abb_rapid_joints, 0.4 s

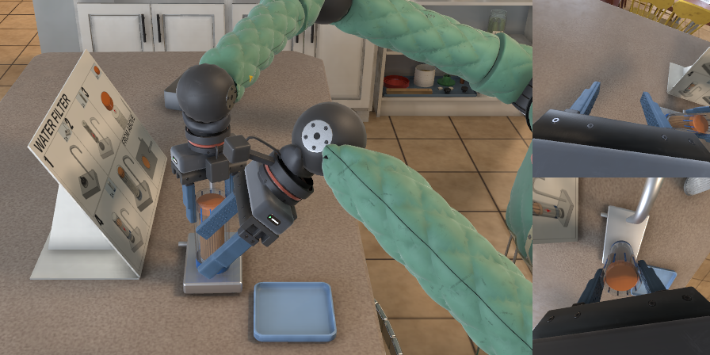R joints 114 5 -102 75 -65 87 132, 805 202 144, 0 0 -100, -91 -42 0, 58. L joints 94 68 -66 112 -112 84 45, 795 449 249, 71 6 -71, 8 -100 0, 72. Torso joints 530. Camera 749 1159 781, -3 -86 -52, -100 3 1
T_ROB_R: MoveAbsJ [113.9,4.8,-102.3,75.4,-65.0,86.5,132.5], vmax, fine, tool0;
T_ROB_R: g_MoveTo 58.5;
T_ROB_L: MoveAbsJ [93.6,68.4,-66.0,112.0,-112.1,83.5,45.3], vmax, fine, tool0;
T_ROB_L: g_MoveTo 72.0;
Set_torso [530.2];

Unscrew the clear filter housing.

T_ROB_R: MoveAbsJ [111.3,5.4,-98.4,75.8,-68.6,89.0,98.7], vmax, fine, tool0;
T_ROB_R: g_MoveTo 48.5;
